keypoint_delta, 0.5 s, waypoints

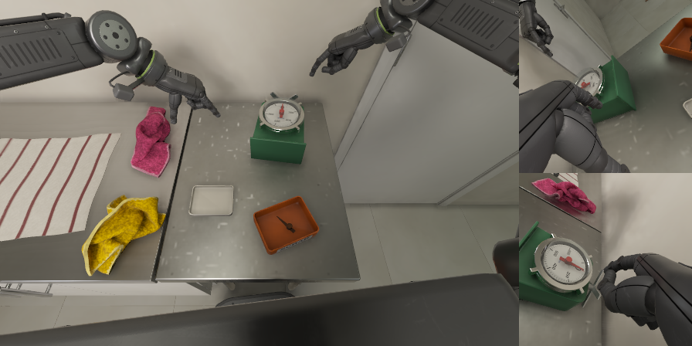R 182 341 496, 0 100 0, -90 0 43, 0, tips 27 65 80, 25 92 102, 4 34 54, -8 32 49, -18 32 45. L -145 371 389, 0 100 0, -98 0 -21, 60, tips 13 10 103, 13 -89 104, 5 -36 63, -8 -34 56, -18 -33 50. Base. Head -6 57. Camera 548, 0 84 54, 100 0 0

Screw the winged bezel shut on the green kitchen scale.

done
